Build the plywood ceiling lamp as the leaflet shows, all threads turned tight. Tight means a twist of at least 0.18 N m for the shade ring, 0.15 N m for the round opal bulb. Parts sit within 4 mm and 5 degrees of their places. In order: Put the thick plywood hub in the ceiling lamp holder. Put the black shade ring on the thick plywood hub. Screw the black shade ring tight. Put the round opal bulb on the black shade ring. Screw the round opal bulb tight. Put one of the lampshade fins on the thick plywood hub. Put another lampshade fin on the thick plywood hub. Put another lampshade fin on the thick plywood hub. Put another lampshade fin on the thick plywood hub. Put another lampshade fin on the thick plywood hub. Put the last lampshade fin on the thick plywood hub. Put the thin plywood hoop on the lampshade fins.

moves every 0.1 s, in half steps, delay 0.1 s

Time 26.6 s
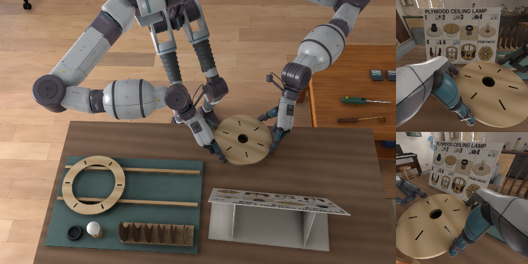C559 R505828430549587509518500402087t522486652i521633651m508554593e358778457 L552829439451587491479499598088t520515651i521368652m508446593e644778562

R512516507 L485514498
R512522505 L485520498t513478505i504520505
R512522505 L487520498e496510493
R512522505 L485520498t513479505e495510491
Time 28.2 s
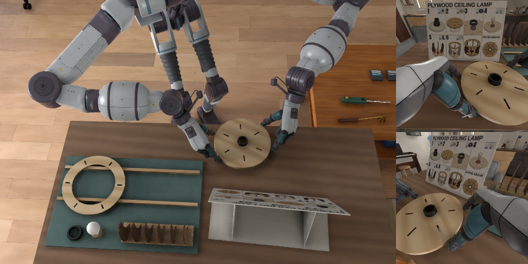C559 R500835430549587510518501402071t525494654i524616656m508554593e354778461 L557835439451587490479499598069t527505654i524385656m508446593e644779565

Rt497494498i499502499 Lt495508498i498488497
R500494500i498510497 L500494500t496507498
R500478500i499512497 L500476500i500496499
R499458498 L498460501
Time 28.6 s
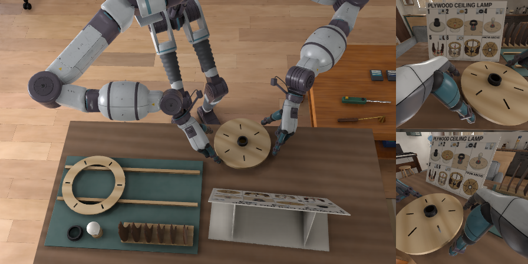C559 R500833430549587510518501402083t522486652i522625654m508554593e354777461 L557833439451587490478499598084t522513652i522371653m508446593e644779565

R501440491 L493452498499500504500i500499500
R504436480e505472488 L484462495497502509500
R512442457i500501500e513474481 L470488492497502518500
R517456440e518484478 L462512491496502522500
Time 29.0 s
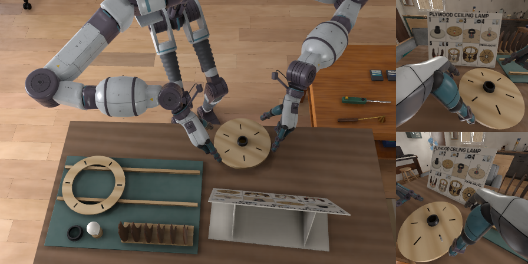C559 R501822426549587509518500402085t522486652i522629653m508554593e354774460 L554826439447584489479500598085t522513652i522371653m508446593e645777565

R517468440e521490479 L467518489496502520500e494520494
R515476452 L479514494498502513500
R510480465 L489504497
R506486477 L496502501499500502500
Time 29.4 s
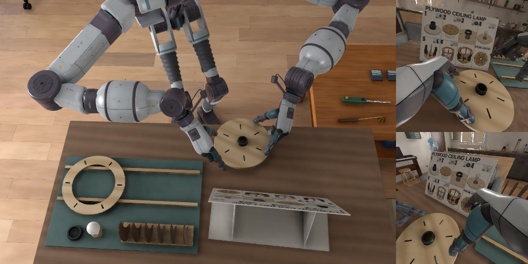C559 R504815414549587510518501402085t522486652i522630653m508554593e359771455 L548829437437577488481499598085t522513652i522370653m508446593e643781563

hold
hold
hold
hold
hold
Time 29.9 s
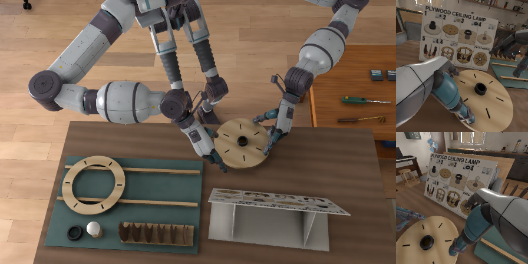C559 R505814413549587510518500402085t522486652i522630653m508554593e359771454 L548829437436576488480499598085t522513652i522370653m508446593e643781564

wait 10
Ri501500500m500500502
Ri504500500m499503518
Ri508501500m499524546
Ri508502500m500553556
Ri508504499m502564541
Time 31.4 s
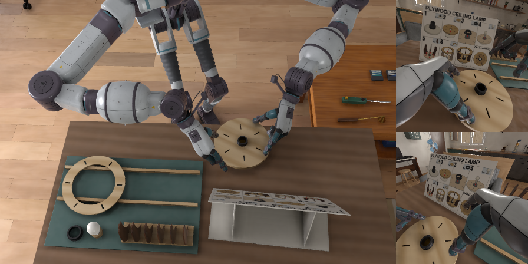C559 R505814413549587509518500402085t522486652i526626654m507557614e359771454 L548829437436576488480499598085t522513652i522370653m508446593e643781564

Rm502549516
Rm501529502
Rm500514500
hold
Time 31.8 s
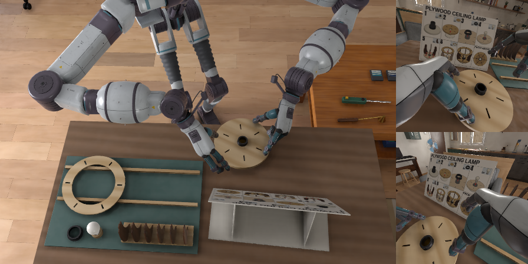C559 R505814413549587509518500402118t522486652i533626655m509623655e359771454 L548829437436576488480499598085t522513652i522370653m508446593e643781564

Rm500503500
hold
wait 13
R483494493498498501500t500507502i500501500m500499500
R464490484494498500500t500510502i500498500m500495500
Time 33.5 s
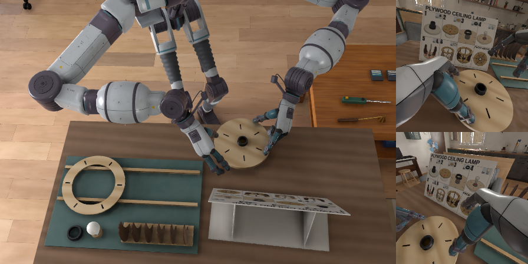C559 R505814413549587510519500402119t522486652i533625655m509630655e358770455 L548829437436576488480499598085t522513652i522370653m508446593e643781564

R438496475485496498500t500513502i500494500m500492500
R418506471477494499500t499512500i500491499m500490500
R405508464471494502500t499510499i500491499m500489500
R403510463472494504500t499508499i500491499m500489500e433466568
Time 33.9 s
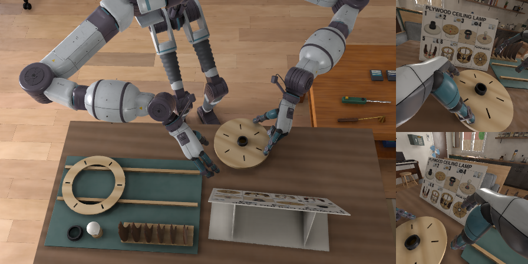C559 R493813407549587502521490403101t522500654i533619655m509622655e349767463 L548829437436576488480499598085t522513652i522370653m508446593e643781564

R404512460475494508500t500509500i500491500m500489500e442464564 L500500500
R404510458478494511500i500490500m500489500e451466559
R404508458485496513500t500505500i500494500m500489500
R403506456490496516500t500503500i500495500m500495500
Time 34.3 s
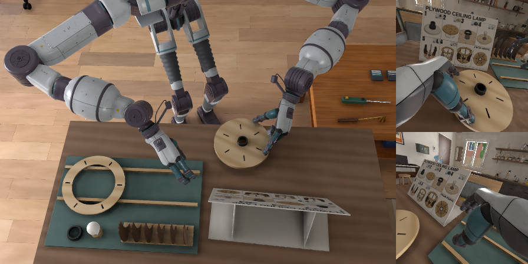C559 R472815399544589487527473408077t521510653i533607654m509609655e336760477 L548829437436576488480499598085t522513652i522370653m508446593e643781564

R405504456493496517500t500503500i500495500m500495500
R404502454495496518500t500499500i500499500m500499500
R405500456495496518500t500506500i500497500m500496499
R407500455495496518500t500501500i500499500m500499500
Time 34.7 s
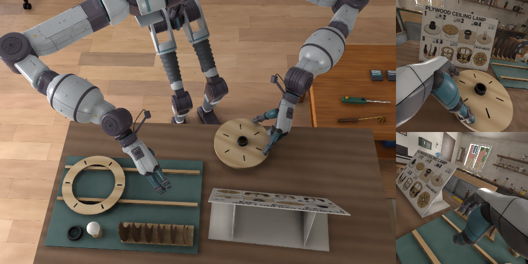C559 R450816389533593483534471410068t521513653i533601654m509602655e330755486 L548829437436576488480499598085t522513652i522370653m508446593e643781564

R405500456497496518500
R404498454496496516500t500499500
R406496453495496516500t500501500
R407496455495496518500t500501500
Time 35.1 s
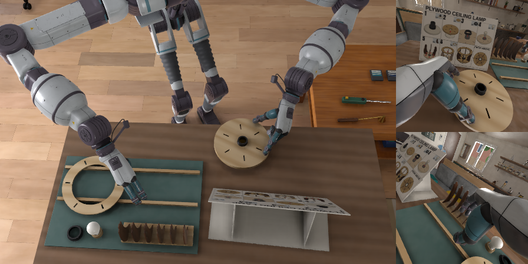C559 R426816378521596480541473413065t521515653i533601654m509601655e326750493 L548829437436576488480499598085t522513652i522370653m508446593e643781564

R404496454497496518500
R406496453496496516500
R406500451500496515500
R406502451504496513500
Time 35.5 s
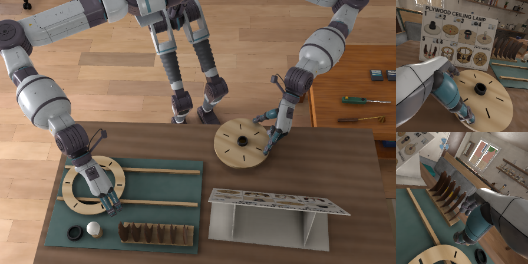C559 R406815368510597478547476415065t521516653i533600654m509601655e325749494 L548829437436576488480499598085t522513652i522370653m508446593e643781564

R407504449510494512500
R407510449516494510500
R411522450517494509500
R419536454519492507500
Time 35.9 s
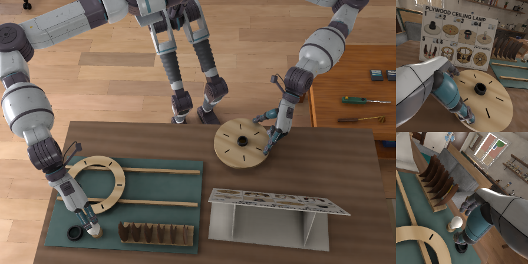C559 R385817357503599487552487415064t521516653i533600654m509601655e328753488 L548829437437576488480499598085t522513652i522370653m508446593e643781564

R439548464518494503500e529522450
R461554476515496502500
R481546487509496503500
R493538498
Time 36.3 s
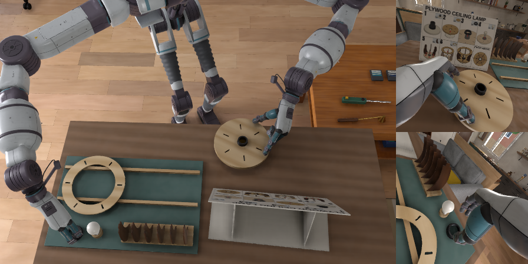C559 R373827351502600500556499417064t521516653i533600654m509601655e334757479 L547829437437576488480499598085t522513652i522370653m508446593e643781564

R498520501
R500506500499500502500
hold
hold
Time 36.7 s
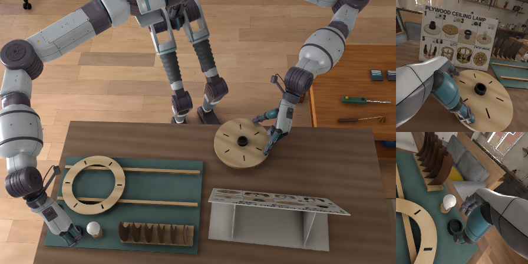C559 R373831351500600500557500418064t521516653i533600654m509601655e334758479 L547829437437576488480499598085t522513652i522370653m508446593e643781564

hold
hold
hold
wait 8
R499512504
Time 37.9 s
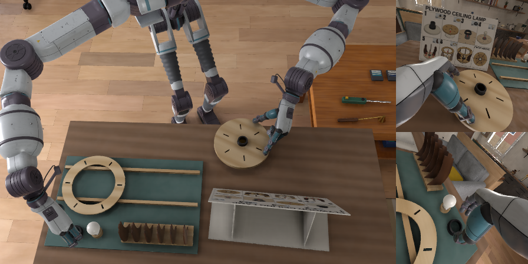C559 R373831351500600500557500418064t521516653i533600654m509601655e334758479 L548829437436576488480499598085t522513652i522370653m508446593e643781564

R498524507
R497534505
R499536502
R500532500
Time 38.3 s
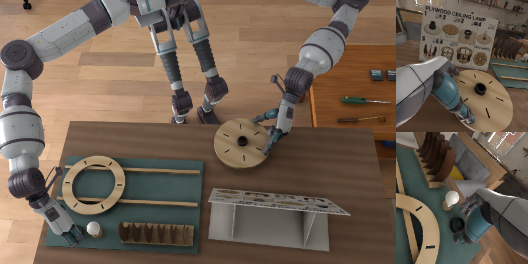C559 R372836352500600500557500418064t521516653i533600654m509601655e334759479 L548829437436576488480499598085t522513652i522370653m508446593e643781564

R500526500
R500518500498500501500
R500512500
hold
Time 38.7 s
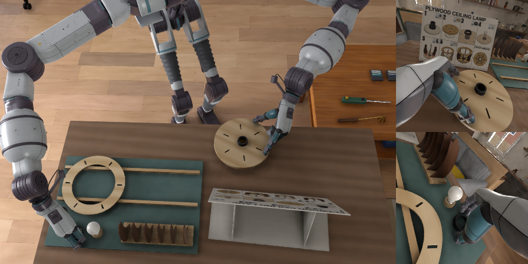C559 R372841352500600500557500418064t521516653i533600654m509601655e335760479 L548829437436576488480499598085t522513652i522370653m508446593e643781564

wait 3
Rm501500500
hold
hold
Rt500502500i500498500m500497500
R500502500t500506500i500494500m500494500
R500500500t500509500i500491500m500491500
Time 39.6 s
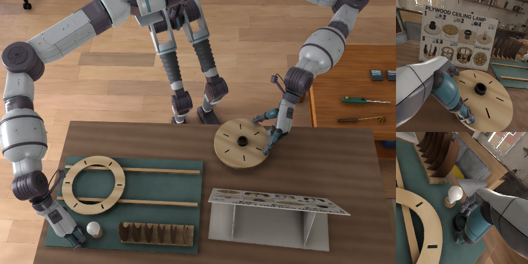C559 R372841352500600500557500418061t521517653i533598654m509598655e335760479 L548829437436576488480499598085t522513652i522370653m508446593e643781564

Rt500512500i500489500m500489500
Rt500510500i500495500m500495500
Rt500503500i500496500m500495500
Rt500503499i500499500m500497499
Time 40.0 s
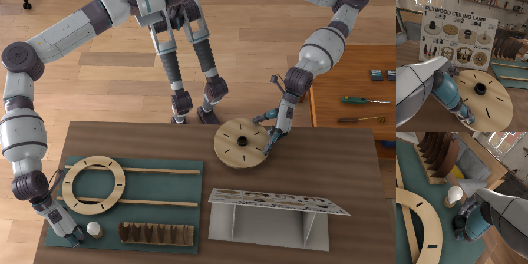C559 R372841352500600500557500418044t521525654i533589655m509590655e335760479 L548829437436576488480499598085t522513652i522370653m508446593e643781564

Rt501514497i500493499m499491497
Rt502524494i499489498m499487496
hold
Rt502524495i499489498m500486496
Rt502521496i499490498
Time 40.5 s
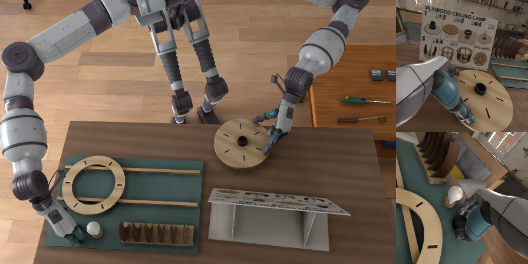C559 R372841352500600499557500418041t521527653i533588654m509590655e335760479 L548829437436576488480499598085t522513652i522370653m508446593e643781564

Rt501520496m500486496
Rt501518496i499492498m499487496
Rt501517497m499489497
Rt501515497i499494499
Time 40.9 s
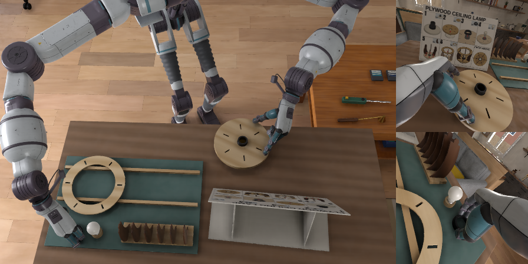C559 R373841352500600499557499418042t521526653i533587654m509589655e335760479 L548829437436576488480499598085t522513652i522370653m508446593e643781564

Rm500490497
Rt501514498
hold
Rt501513498
Ri500495499
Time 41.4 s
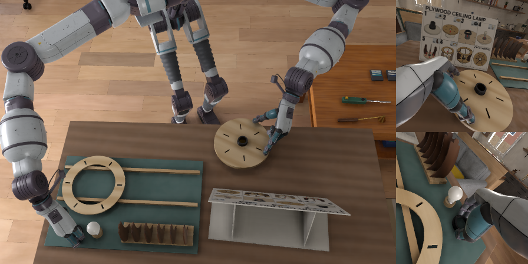C559 R372841352500600499557500418042t521526653i534587655m509589655e335760479 L548829437436576488480499598085t522513652i522370653m508446593e643781564

Rm499491498
Rt501513498
hold
Rt501512498
Ri499496499m500492497
hold
Rt501511498
Rt501512498
R499496498t501517497i499493499m500490497
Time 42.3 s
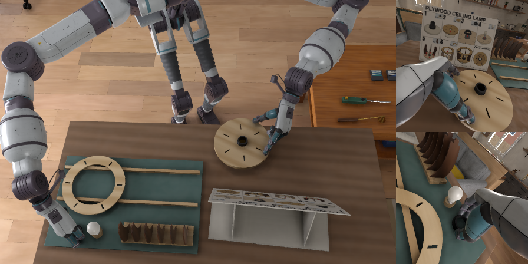C559 R372841352500600499557500418042t521525653i533587654m509589655e335760479 L548829437436576488480499598085t522513652i522370653m508446593e643781564

R498476499t502525495i499489498m500486496
R501450502t502526494m500485495
R507422508492496502500t502526494i499488497m499484495
R518406519487490504500t502522495i499490497m499486495
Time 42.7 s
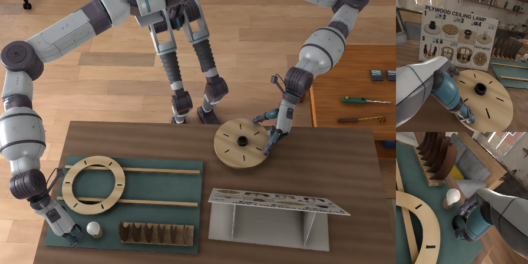C559 R372836352500600499557500418041t521526653i533587655m509590655e334759480 L547829437436576488480499598085t522513652i522370653m508446593e643781564

R534408538483482505500t502516497i499493499m499488497
R553424551481474508500t502517497
R571448560483470507500t502519496i499492498m500487496
R582468565485470507500t502521495i499490497m500486495
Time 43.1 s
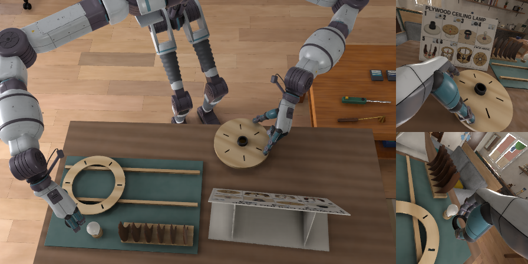C559 R381816360496599485569492428042t521526653i533587655m509589655e327750491 L548829437436576488480499598085t522513652i522370653m508446593e643781564

R589484565487470506500
R591494564491468505500i499491498
R594502561495468504500t502522495i499491498
R595504557497470503500t502523495i499490498
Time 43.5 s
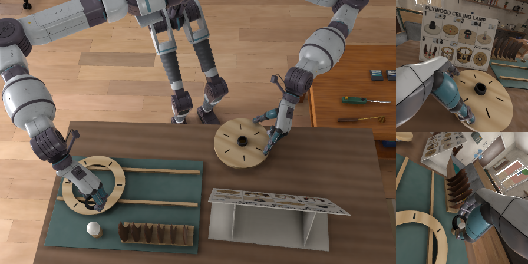C559 R398812372495597476582490444041t521526653i534586654m509589655e325748495 L548829437436576488480499598085t522513652i522370653m508446593e643781564

R598508554499470504500
R598508554501468504500
R599508551502468501500
R599508549502470501500
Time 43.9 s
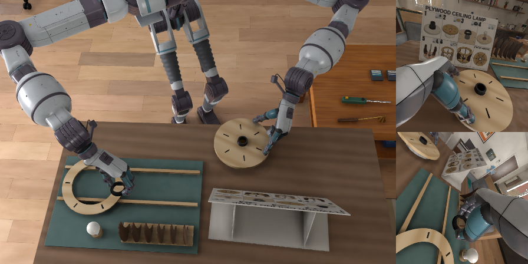C559 R419813384497596473593493464041t521526653i534586654m509589655e326750492 L548829437436576488480499598085t522513652i522370653m508446593e643781564

R601508549501470502500
R600506547501470502500t501515497i499494499m499489496e526520454
R600506547501470504500e529518451
R599502545501470502500t501517497i499493499e536520447
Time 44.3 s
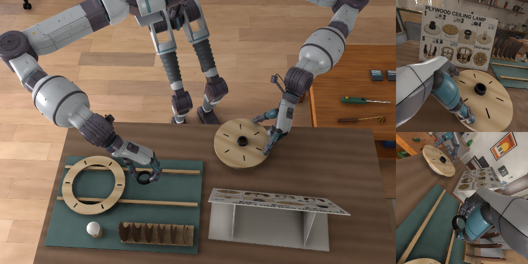C559 R440815394501596473599495486042t521526653i534587654m509589655e331754484 L547829437437576488480499598085t522513652i522370653m508446593e643781564

R600506547501470502500t501519496i499492498m500488496e538524447
R599504545501470502500t502522496i499491498m500487496
R599504545501468502500t501520496i499492498m500488496
R601504544501468502500t501516497i499494499m500489497
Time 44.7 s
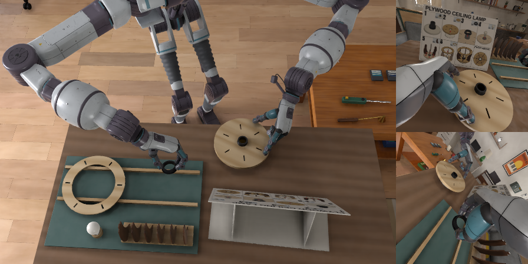C559 R462816404505596473600497508042t521526653i534586654m509589655e339759472 L548829437437576488480499598085t522513652i522370653m508446593e643781564

R601504544503470503500
R601502544505470503500e570522435
R601502544507470504500
R601500543510470505500
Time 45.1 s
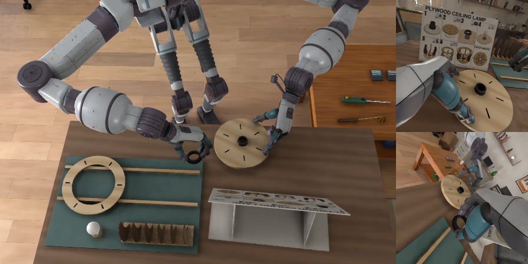C559 R484817414509597477595499531042t521526653i533587655m510589655e353765459 L548829437437576488480499598085t522513652i522370653m508446593e643781564

R601504543513470509500
R601504543516470510500e611518433
R599504545516470512500e619512437
R594504542516472512500t502519496i499492498m499488495e619512445
